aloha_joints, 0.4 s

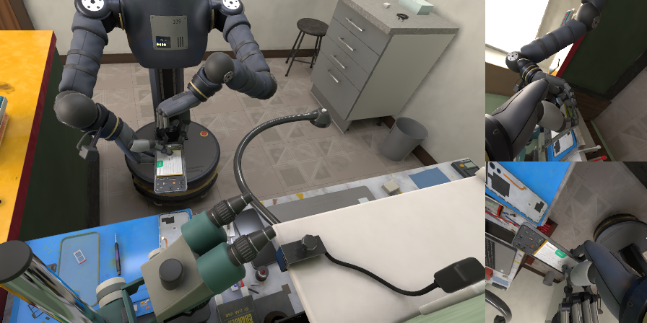R joints 55 19 -20 80 77 -103 133, 609 -79 893, 7 99 -14, -4 -14 -99, 1, tips 18 54 118, 22 68 128, 8 72 122, -9 74 119, -30 65 111. L joints 68 11 -46 87 74 -79 -43, 569 -68 900, 34 -14 -93, 13 99 -11, 16, tips 17 -21 126, 21 -62 125, 6 -44 74, -10 -40 66, -21 -39 60. Torso joints 516. Camera 1109 -124 1427, -59 31 -74, 31 94 14
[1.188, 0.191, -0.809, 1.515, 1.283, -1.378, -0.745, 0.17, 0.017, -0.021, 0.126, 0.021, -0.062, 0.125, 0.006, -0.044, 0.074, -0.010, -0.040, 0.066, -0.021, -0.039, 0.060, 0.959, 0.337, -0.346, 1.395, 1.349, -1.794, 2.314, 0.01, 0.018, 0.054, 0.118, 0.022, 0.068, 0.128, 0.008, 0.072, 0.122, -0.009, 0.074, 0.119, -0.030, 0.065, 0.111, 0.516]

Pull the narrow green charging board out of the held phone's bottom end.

[1.199, 0.188, -0.804, 1.515, 1.288, -1.385, -0.739, 0.00, 0.018, -0.040, 0.122, 0.021, -0.062, 0.125, 0.006, -0.043, 0.074, -0.010, -0.040, 0.066, -0.021, -0.039, 0.060, 0.959, 0.337, -0.347, 1.395, 1.349, -1.795, 2.314, 0.00, 0.023, 0.074, 0.105, 0.020, 0.046, 0.122, -0.001, 0.061, 0.127, -0.009, 0.067, 0.117, -0.031, 0.064, 0.111, 0.516]
